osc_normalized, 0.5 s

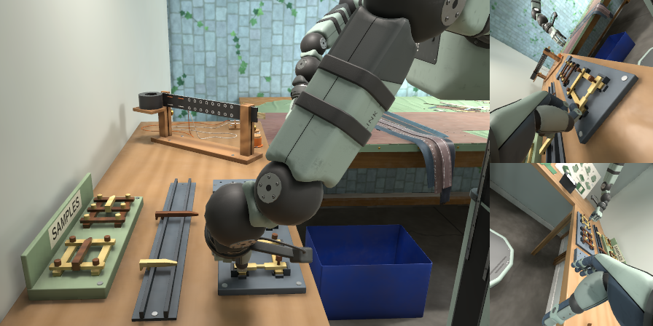R 328 -207 68, -1 0 -100, 36 93 -1, 81, tips 13 -10 103, 18 89 104, 3 90 105, -11 90 102. L 475 303 26, 11 -16 -98, -7 98 -17, 0, tips 29 -54 87, 17 -35 53, 4 -34 54, -8 -32 49. Base. Camera 440 859 399, 3 -94 -34, -100 -3 1

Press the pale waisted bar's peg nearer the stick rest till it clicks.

[0.000, -0.001, -0.001, 0.000, 0.000, 0.000, -1.00, 0.000, 0.000, 0.000, 0.000, 0.000, 0.000, 0.000, 0.000, 0.000, 0.000, 0.000, 0.000, -0.129, -0.029, 0.080, 0.000, 0.000, 0.000, 1.00, 0.008, -0.030, -0.032, 0.000, 0.000, 0.000, 0.000, 0.000, 0.000, 0.000, 0.000, 0.000, 0.000, 0.000, -0.001]
